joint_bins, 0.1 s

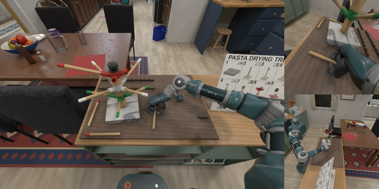R joints 70 51 -86 102 -67 60 144, 427 -70 8, -34 5 -94, 16 99 -1, 5, tips 18 32 107, 18 61 108, 6 44 74, -10 40 66, -21 39 59. Torso joints 618. Base. Head 0 50. Camera 130 -4 535, 64 0 -77, 0 -100 0

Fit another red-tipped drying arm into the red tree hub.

128 128 128 128 128 128 128 3 128 129 128 128 127 128 128 128 128 128 128 128 128 128 128 128 128 128 128 128 128
